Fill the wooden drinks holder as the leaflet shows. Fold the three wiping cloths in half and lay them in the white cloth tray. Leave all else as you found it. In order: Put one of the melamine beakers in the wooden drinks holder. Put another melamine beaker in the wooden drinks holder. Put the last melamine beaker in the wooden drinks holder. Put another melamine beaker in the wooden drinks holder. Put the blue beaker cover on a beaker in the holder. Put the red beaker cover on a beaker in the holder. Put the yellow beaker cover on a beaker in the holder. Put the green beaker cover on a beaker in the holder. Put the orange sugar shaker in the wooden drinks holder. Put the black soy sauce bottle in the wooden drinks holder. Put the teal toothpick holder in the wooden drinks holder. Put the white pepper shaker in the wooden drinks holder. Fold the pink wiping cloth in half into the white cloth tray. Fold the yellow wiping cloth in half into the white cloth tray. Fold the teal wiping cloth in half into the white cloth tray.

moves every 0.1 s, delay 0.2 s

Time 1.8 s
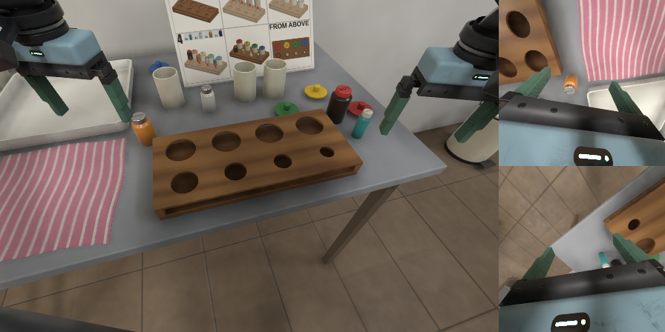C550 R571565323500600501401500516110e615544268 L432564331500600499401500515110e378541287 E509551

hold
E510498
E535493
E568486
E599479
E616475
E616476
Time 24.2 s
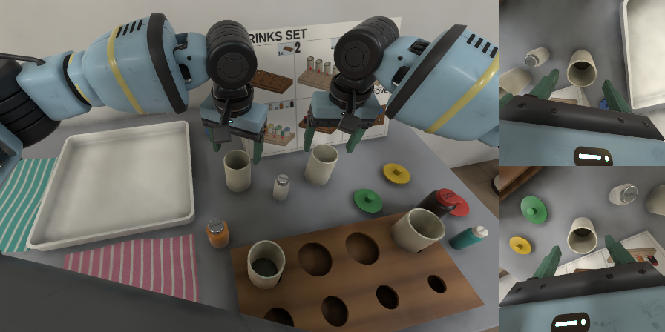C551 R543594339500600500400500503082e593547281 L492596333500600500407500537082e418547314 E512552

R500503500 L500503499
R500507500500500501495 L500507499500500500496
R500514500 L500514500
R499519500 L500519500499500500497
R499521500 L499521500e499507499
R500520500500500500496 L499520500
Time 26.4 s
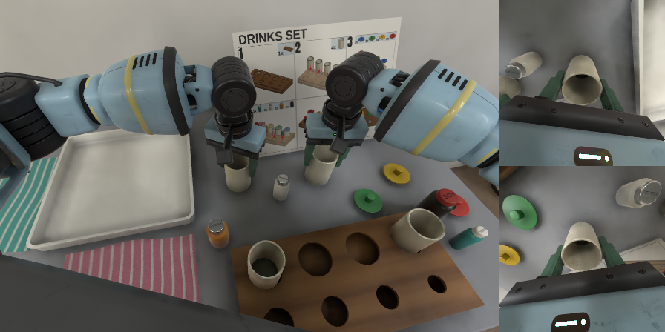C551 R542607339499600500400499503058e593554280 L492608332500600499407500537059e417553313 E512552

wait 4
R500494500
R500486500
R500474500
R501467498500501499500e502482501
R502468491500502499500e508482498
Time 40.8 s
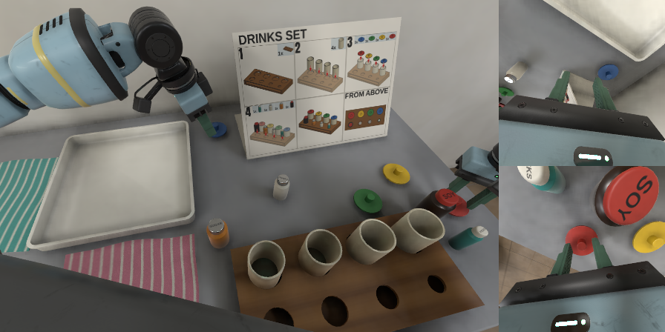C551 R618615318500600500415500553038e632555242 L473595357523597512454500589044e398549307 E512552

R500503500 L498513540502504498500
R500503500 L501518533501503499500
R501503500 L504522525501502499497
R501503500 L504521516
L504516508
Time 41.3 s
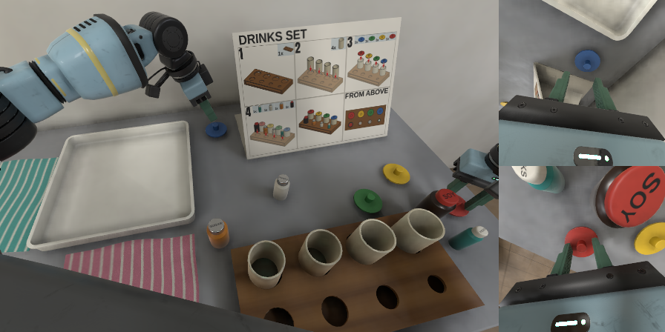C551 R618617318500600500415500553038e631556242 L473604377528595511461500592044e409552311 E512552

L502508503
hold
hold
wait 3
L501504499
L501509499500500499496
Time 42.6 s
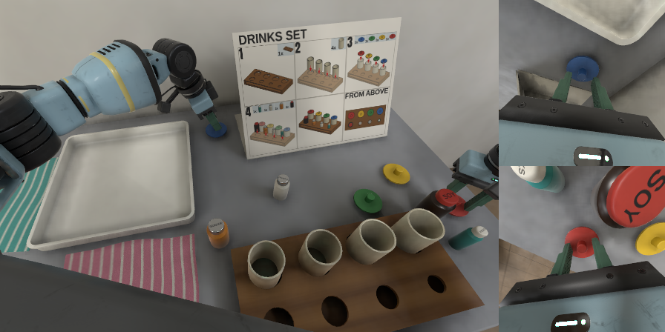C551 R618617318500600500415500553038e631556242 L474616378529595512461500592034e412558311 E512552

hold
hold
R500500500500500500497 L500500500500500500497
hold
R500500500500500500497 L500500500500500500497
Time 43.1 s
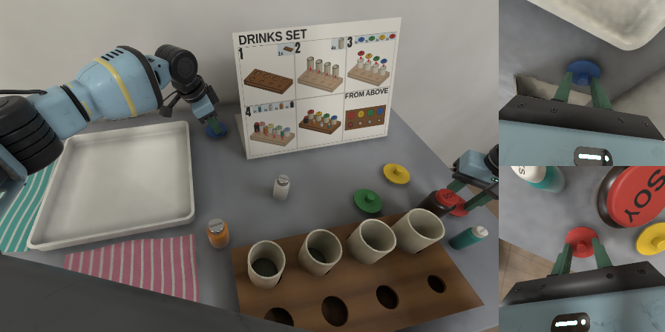C551 R618617318500600500415500553035e631556242 L474617378529595512461500592031e412559311 E512552

hold
R500500500500500500497 L500500500500500500497
hold
R500500500500500500497 L500500500500500500497
hold
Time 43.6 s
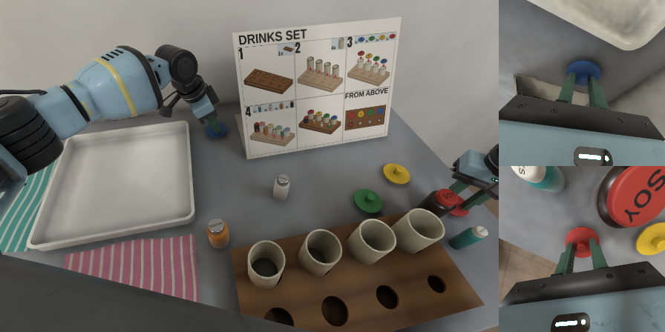C551 R618617318500600500415500553029e631556242 L474617378529595512461500592025e412559311 E512552

R500500500500500500497 L500500500500500500497
hold
R500500500500500500497 L500500500500500500497
hold
R500500500500500500497 L500500500500500500497
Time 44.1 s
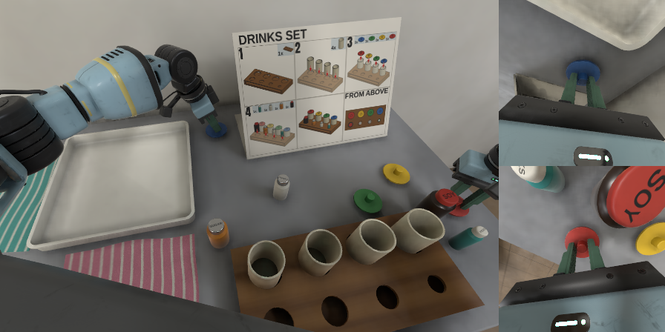C551 R618617318500600500415500553020e631556242 L474617378529595512461500592017e412559311 E512552

hold
R500500500500500500497 L500500500500500500497
hold
R500500500500500500497 L500500500500500500497
hold
R500500500500500500497
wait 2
R500494500 L499497500
R500486500 L498494500
R500473500 L497488500
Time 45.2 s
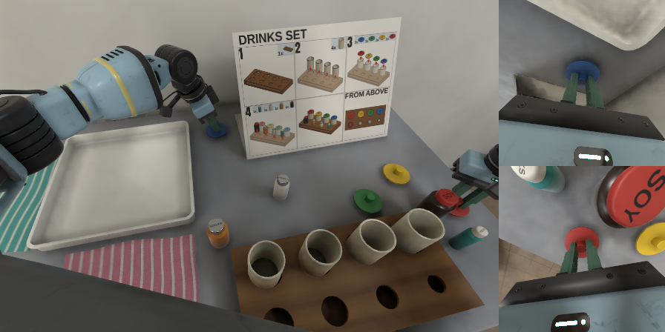C551 R618616318500600500415500553016e632556242 L474617378529595512461500592016e412559311 E512552

R500463500 L496484499
R500458501 L496482498
R499457500e501482502 L495481498e493488500
R496460499500499499500 L495481499
R491466497500498499500 L495482498
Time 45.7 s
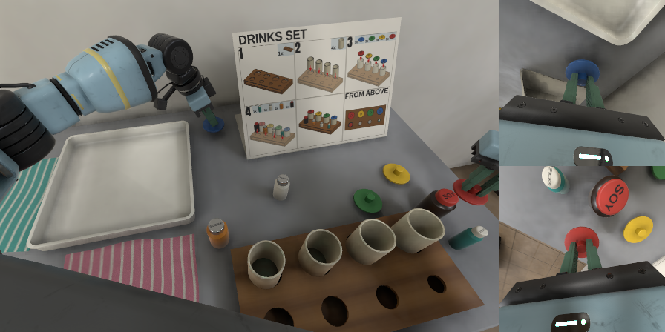C551 R618599318500600500415500553016e633549242 L472610378529595512461500592016e409555311 E512552

R479478493500495500500 L493486494
R468487490500493500500 L492488490
R462494487500492500500 L491491487500499500500
R459498486500492501500 L490493485
R458500485499491501500e497499506 L490495483
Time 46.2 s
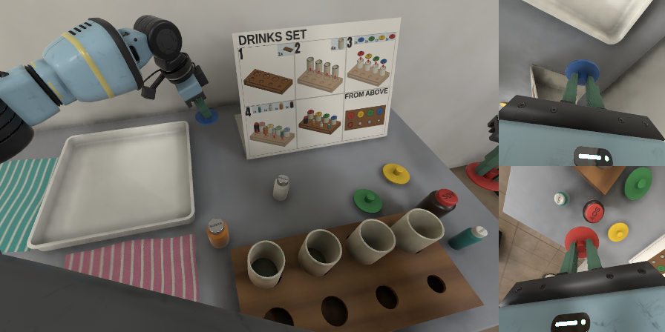C551 R605586313501600501410500544016e633546243 L468601374528595513460500592016e403552309 E512552

R458499486499491500500 L491495483500499500500
R458499486500491500500 L491495484
R458499486500491501500 L490495484499499500500
R458499486500491501500 L490494484
R458499486499491500500 L490494484500499500500
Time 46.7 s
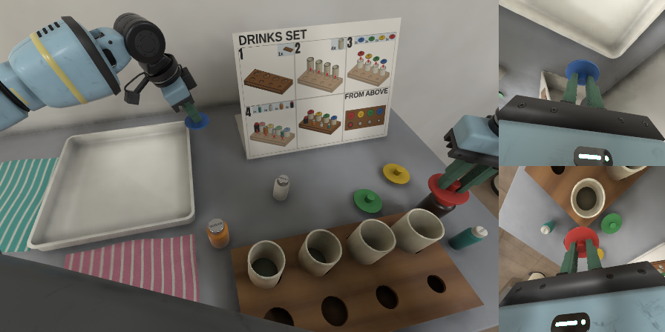C551 R584585306501600501405500530016e630547248 L464598366528595513459499591016e393551304 E512552

R458499486499491500500e487499520 L490495484
R458499486500491500500e485498521 L490495484500499500500
R458499486500492501500e483500522 L491494484
R458499486500492501500e482494523 L491494484499499499500e485494489
R458499486500491500500e481488523 L490494483
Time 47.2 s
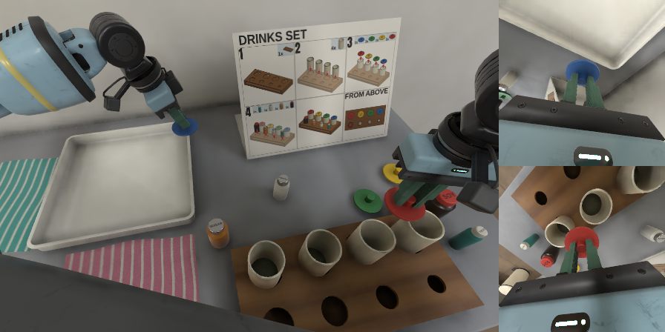C551 R560585299501600500401501513016e622547259 L458595357528595514457499590016e385550299 E512552

R458499485500491500500e477491524 L490494483500499500500
R458499485500491500500e474497525 L490494484
R459500486499491500500e471499525 L490494484500499500500
R458500486499492501500 L490494484
R458501486500492501500 L490494484499499500500
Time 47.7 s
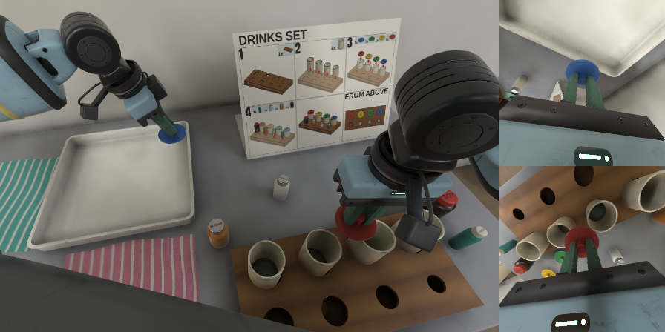C551 R535584290501600500400501495016e608543273 L452591346528595514455499589016e377547292 E512552

R458502485500492500500 L491495484499499500500
R459503486500493500500 L491494484
R463505487500493501500 L490495484500499500500
R469508489500494501500 L491495485
R480509493500497500500 L494496489
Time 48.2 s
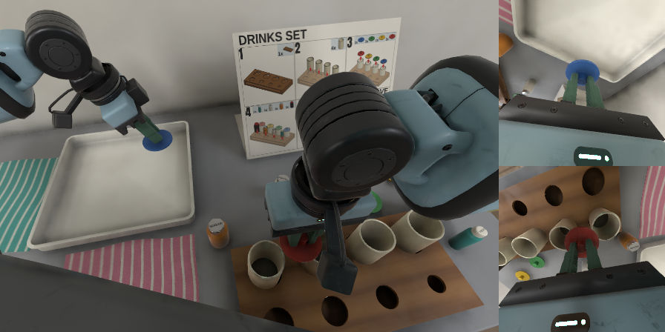C551 R514586283501600500402501482016e588544284 L447589338528595514454500589016e370545285 E512552

R490508496500498500500 L496497494
R496505499 L499499497
hold
L500500500
hold
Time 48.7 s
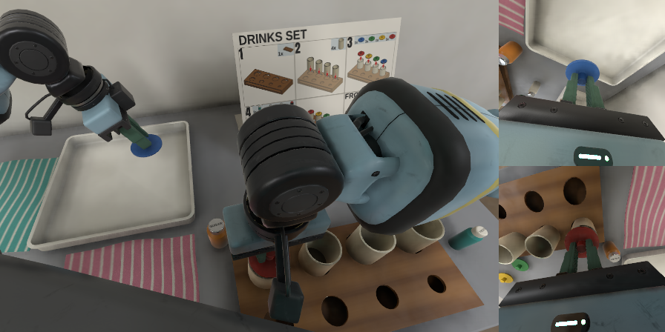C551 R506590280501600500403501477016e582546286 L445587334527595515453500588016e368545282 E512552

hold
R500502500
R499504500500500501500
R499504501
R500504500
R500505500
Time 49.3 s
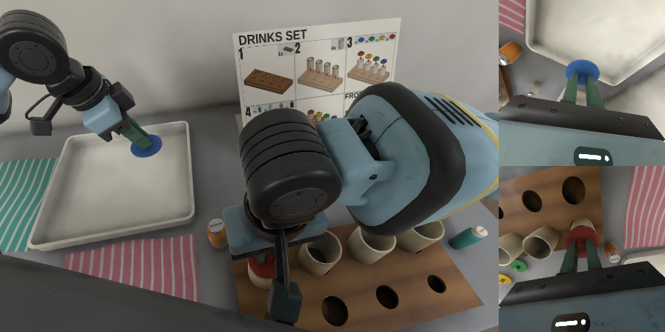C551 R506591280500600500403500477016e582547286 L445587334527595515453500588016e368545282 E512552

R500505500
R500504500
R500504500
R500505500
R500505500
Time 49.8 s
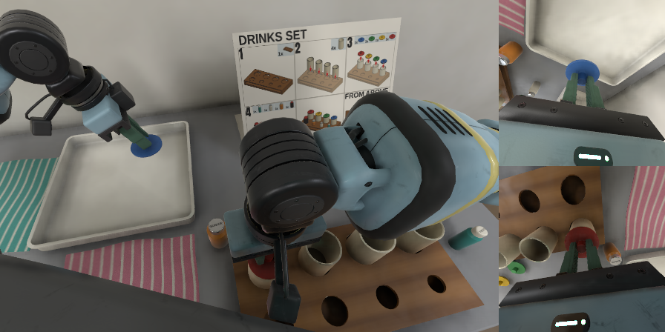C551 R506593280500600500403500477016e583548286 L445587334527595515453500588016e368545282 E512552

R500500500
hold
hold
hold
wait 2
R500500500500500500524
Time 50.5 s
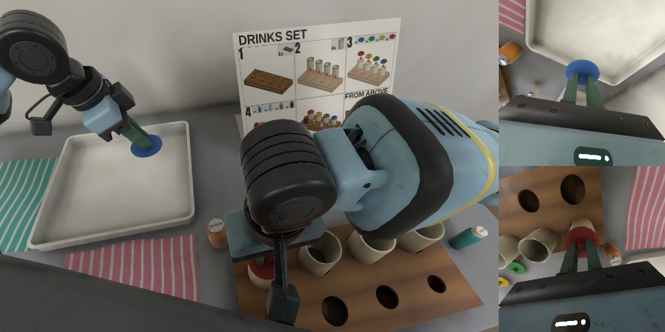C551 R506593280500600500403500477016e583548285 L445587334527595515453500588016e368545282 E512552

hold
hold
hold
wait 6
R501493500
R501486501
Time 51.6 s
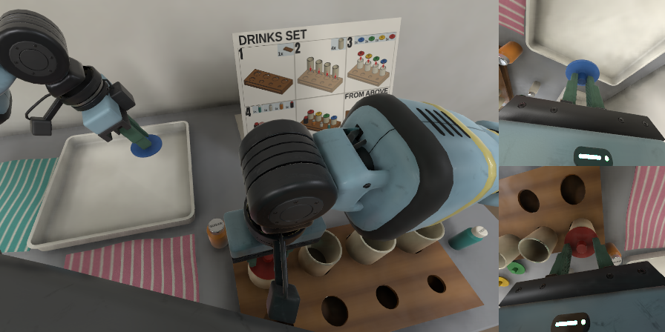C551 R506593280500600500403500477040e583548285 L445587334527595515453500588016e368545282 E512552

R506480504500501499500
R512479509499503499500
R522485516499505500500e523487492
R531494522500506500500e531483488
R536499525500507500500e534488485
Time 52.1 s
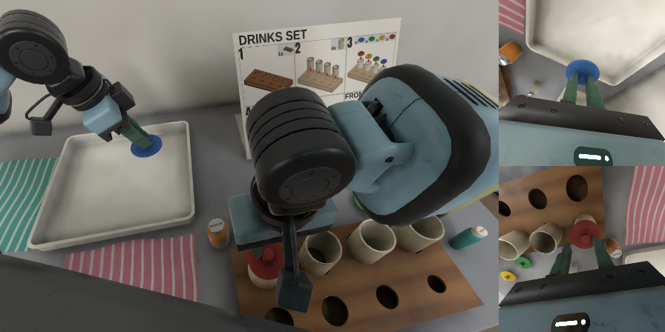C551 R510585283500600499402500480040e588542284 L445587334527595515453500588016e368545282 E512552

R538501526500508500500e533497483
R538501526500508500500
R538503526500508499500
R537502527500508499500
R537502527500508500500
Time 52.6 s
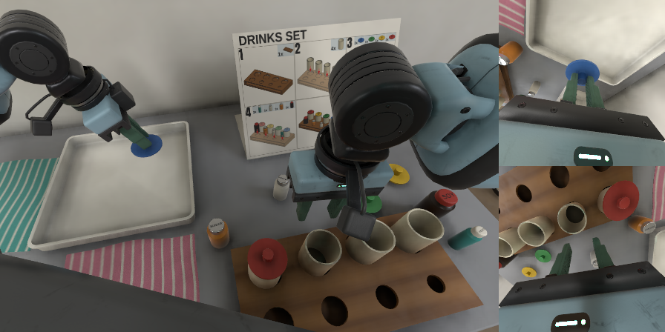C551 R532585299500600499400500496040e605540275 L445587334527595515453500588016e368545283 E512552

R538502526501508500500
R538502526501508500500
R537502526500508499500
R537502526500508499500
R537503526500508500500e509498492
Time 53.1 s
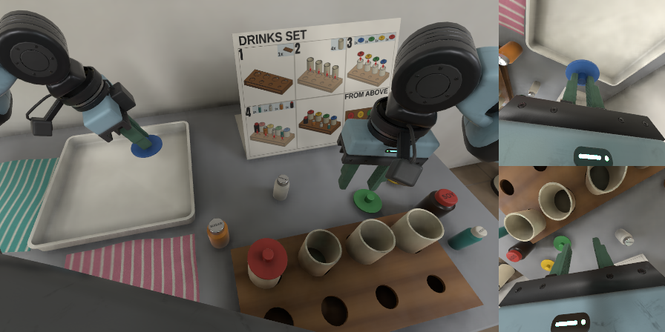C551 R551585312500600500400500509040e614542268 L445587334527595515453500588016e368545283 E512552

R537506526500507500500e507498493
R537510525501507499500
R536515524501507499500
R535519523500507500500
R534520523500507500500
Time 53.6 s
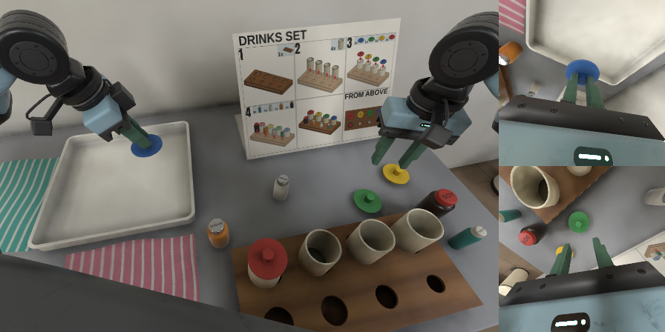C551 R572589326500600500403500524040e617543265 L445588334527595515453500588016e368545283 E512552

R534520522501506500500
R532521521501506499500
R525525517501505499500
R516528511500503500500
R508524505500502500500
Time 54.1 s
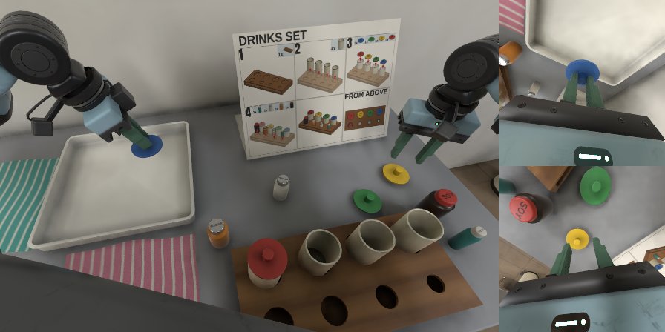C551 R591602338500600500407500536040e616548266 L445588334527595515453500588016e368545283 E512552

R502517502
R500509501
hold
hold
hold
